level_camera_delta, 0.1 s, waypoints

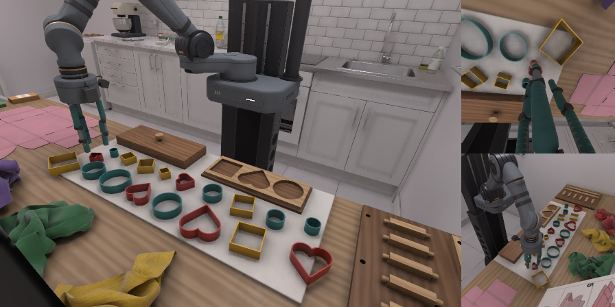R -402 370 672, 1 100 1, -92 1 -39, 50. Camera 437, 2 50 86, 100 -4 0

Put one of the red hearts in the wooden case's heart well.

R502508490499500500500
